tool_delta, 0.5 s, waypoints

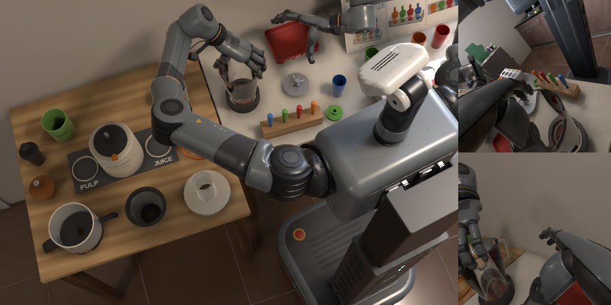R 66 1458 925, -65 64 -41, -61 -12 79, 96, tips 17 -37 106, 32 130 106, 6 131 107, -20 130 104. L -88 1438 835, 0 100 1, -97 -1 24, 96, tips 20 22 118, 30 -112 119, 6 -112 120, -18 -103 117. Base. Camera 1629, -8 93 37, 100 8 0

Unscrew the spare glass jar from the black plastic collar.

R498502501500500500500t501500500i500500499m500500500r500500500 L499501512501502379500t500462509i498515504m500510502r501513502 B500500500
